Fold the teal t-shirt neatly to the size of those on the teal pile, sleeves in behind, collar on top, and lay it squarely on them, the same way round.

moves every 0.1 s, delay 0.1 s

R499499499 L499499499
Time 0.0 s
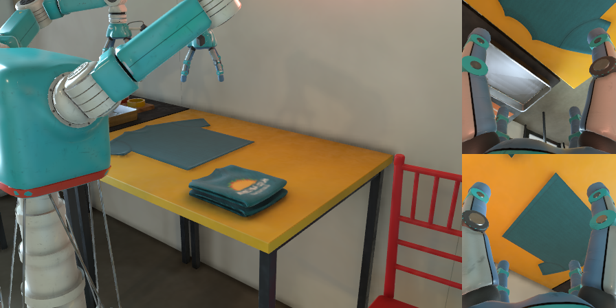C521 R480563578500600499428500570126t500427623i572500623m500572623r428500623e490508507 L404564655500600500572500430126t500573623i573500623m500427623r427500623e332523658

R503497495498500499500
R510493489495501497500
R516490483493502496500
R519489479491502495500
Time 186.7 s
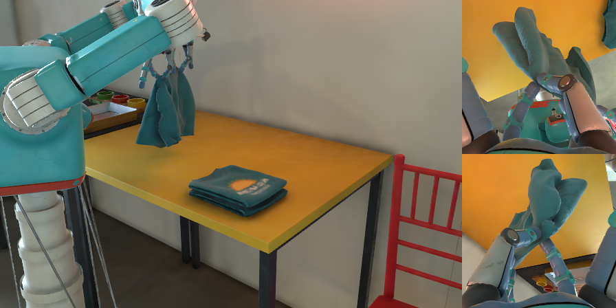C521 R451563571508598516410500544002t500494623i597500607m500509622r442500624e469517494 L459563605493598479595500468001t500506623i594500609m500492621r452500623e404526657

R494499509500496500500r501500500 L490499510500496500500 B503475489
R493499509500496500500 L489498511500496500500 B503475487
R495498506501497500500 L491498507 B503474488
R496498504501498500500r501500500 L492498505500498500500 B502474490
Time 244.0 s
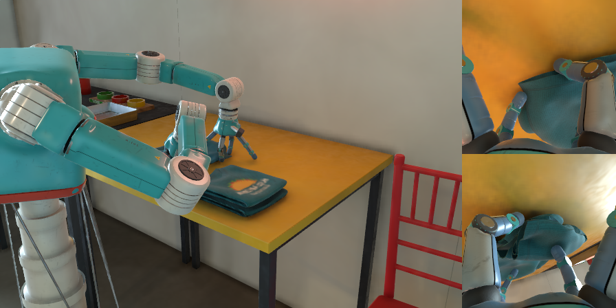C521 R456625561469583547446444563050t500468623i596500608m500532623r404500608e473596465 L494629591493600503466500406050t500532623i596500609m500468623r406500611e434563621

hold
R500499499t500505500m500496500 Lt500497500m500504500r498500498
R501500498t500512500m500488500 Lt500489500m500511500
R502500498t500513500m500488500 Lt500489500m500511500
R502500498t500513500m500488500 L500499500t500488500m500512500
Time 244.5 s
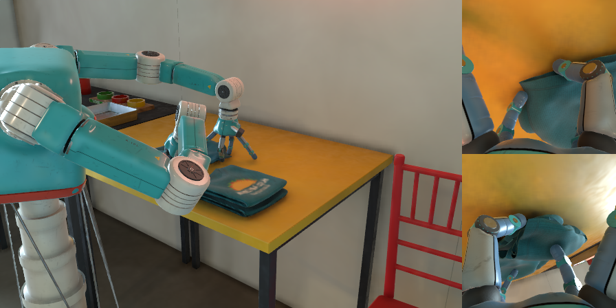C521 R457625560469583547446444563037t500476624i596500608m500526623r404500608e473597465 L494629591493600503466500406039t500526623i596500609m500473623r406500611e434563621

R501500498t500502499m500497499 Lt500490500m500512500
R501500497t500505498i498500502m500492497r501500501 Lt500497499i499500501m500505498
R501500498t500509496i496500503m500487494r504500503 Lt500493497i496500504m500510495r500500499
R501500498t500510496i495500504m500486494r507500505 L500500499t500491496i495500504m500513494r503500502
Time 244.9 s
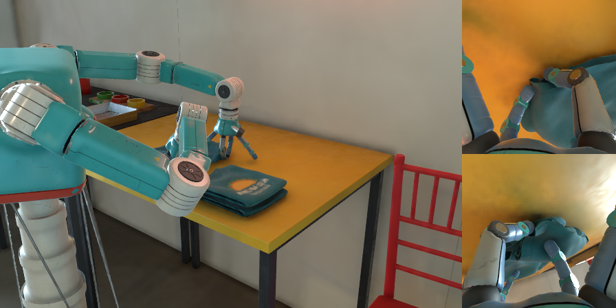C521 R458626559469583547446444563019t500484622i595500609m500517622r404500609e473597464 L495629591493600503466500406018t500516622i596500609m500484622r407500611e434564621

R501500498i495500504r505500504 Li495500504r505500504
R501500498t500503499i495500504m500495499r505500504 L500498500i495500504r504500503
R501500498i495500504r506500504 Li495500504r503500502
R502500498t500502499i494500504m500497499 Lt500497499i494500504
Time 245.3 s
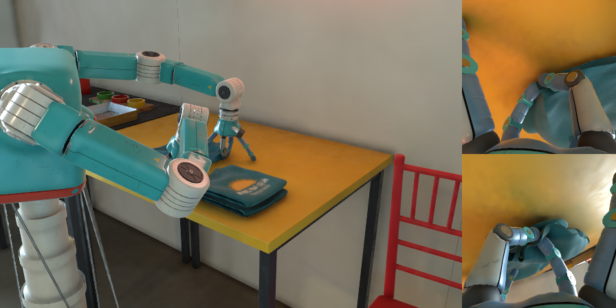C521 R458627559469583547447444563001t500492620i589500614m500506618r411500614e473597463 L495630591493600503466500406001t500508620i590500614m500494619r414500617e434564620

R502500498t500504499i494500504m500496499r506500504 Li494500504m500504498
R501500498i494500503r506500503 Li495500503r499500499
Ri494500503r506500503 L500499499t500497499i495500503
Ri494500503m500497499r506500503
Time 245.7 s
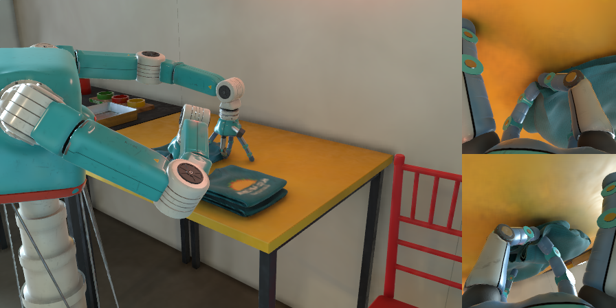C521 R459627558469583547447444563001t500492621i583500618m500506619r417500618e473597462 L495630591493600503466500406001t500508620i585500617m500494619r417500619e434564620

Rt500502500m500499500r505500502 Li496500502m500504499r497500498
Rt500501500i498500501m500501501r501500501 L499499500t500498499i496500502m500503499
Rt500500501i503500499m500502501r496500498 Lm500502500
Ri506500497m500502502r493500497 Lt500499500i496500502m500501500r496500497
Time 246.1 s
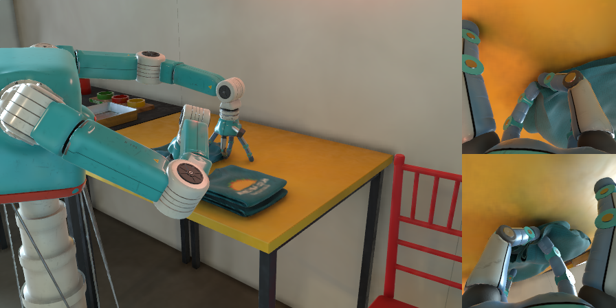C521 R459627558469583547446444563002t500492622i579500620m500507620r421500620e473597462 L495629591494600503466500406001t500508620i582500619m500493619r418500620e434564620

Rt500499501i508500496m500502502r492500495 Lt500501501i498500501m500499501r495500497
Ri507500495m500502501r492500495 Li501500499m500498501r493500495
Ri507500496r493500495 Lt500501501i503500498m500497502r492500495
Ri506500496m500501500r494500496 Lt500501501i505500497r493500495
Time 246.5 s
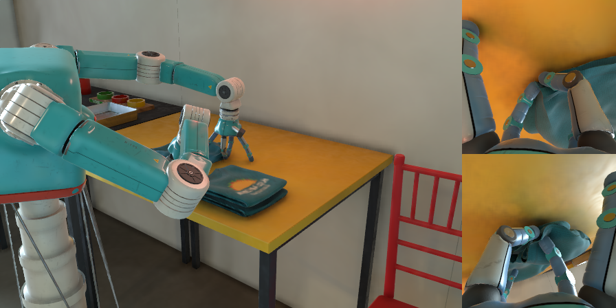C521 R459627558469583547447444563005t500491622i586500616m500509622r413500616e473597462 L495630591494600503466500406003t500509622i583500618m500492621r415500618e434564620

Ri505500497m500501501r496500497 Li506500496r494500495
Ri503500498r497500498 Li506500496m500499501r495500496
Rt500502499i503500498m500496499 Lt500498500i505500497m500503499
Rt500506497i500500499m500491495r502500501 Lt500495498i501500500m500508496r498500499
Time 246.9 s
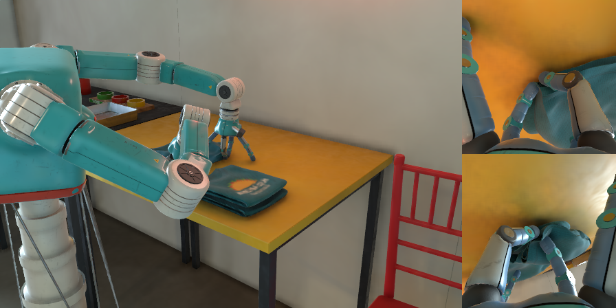C521 R459627558469583547446444563005t500491622i593500612m500510622r408500612e473597462 L495630591493600503466500406005t500509622i590500614m500491622r409500613e434564620

Rt500508496i497500502m500488494r505500504 Lt500493496i495500503m500511494r502500501
Ri495500504r505500504 Lt500493497i496500503r504500503
Ri496500503r506500504 Lt500494497i496500503r505500504
Rm500490494r506500504 Li495500503r506500504
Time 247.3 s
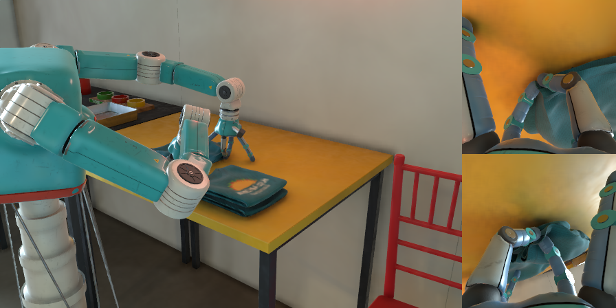C521 R459627558469583547446444563001t500493622i587500616m500507622r413500616e473597462 L495630591493600503466500406000t500507622i587500616m500493621r412500615e434564620

Ri498500501r506500504 Li496500502m500509495
R500498499t500507496r506500503 Li498500501r503500502
Ri498500501r504500502 Li496500502r503500502
R499498500i496500502 Li495500503r503500502
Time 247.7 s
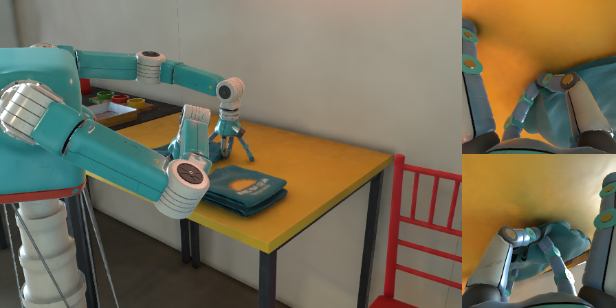C521 R459627558469583547447444563000t500493622i585500618m500507621r420500620e473597462 L495630591493600503466500406000t500507622i584500618m500493621r416500618e434564620

Ri496500503r503500502 Lr502500501
Ri495500502 Li495500503
Ri497500501r503500501
R499498499i500500499r501500500 L499498500r501500500
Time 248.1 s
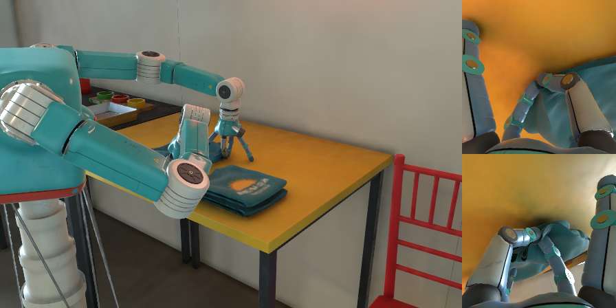C521 R459627558469583547446444563000t500493622i579500620m500507621r423500622e473597462 L495629591494600503466500406000t500507622i582500619m500493621r419500619e434564620

R498496499i497500501 L499495501i497500502r502500501
R498493498i496500502r501500500 L499493501r502500501
R497491498 L499491501r503500501
R497491498 L499489501i500500499
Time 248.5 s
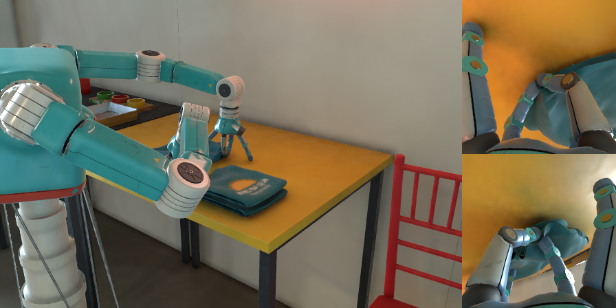C521 R459625557469583547446444563000t500493622i576500621m500507621r424500622e474596462 L495627591493600503466500406000t500507622i580500621m500493621r421500620e434562621

R497490498 L499488501i501500499r502500501
R497490498 L499488501i500500499r502500501
R496490497 L499489501i497500501r502500501
R496492497 L499490501
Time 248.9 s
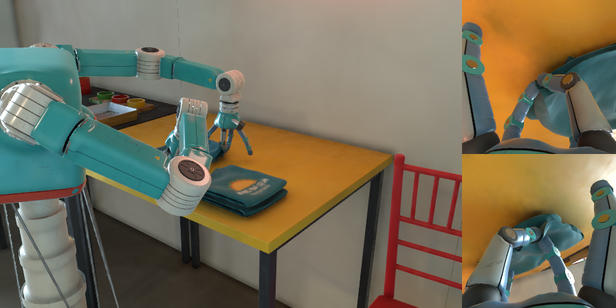C521 R458622557469583547446444563000t500493622i575500622m500507621r425500622e474595462 L495624592493600503466500406000t500507622i579500620m500493621r423500621e434561622

R497493498 L499491500i497500502
R498494499 L499493500i498500501
hold
hold
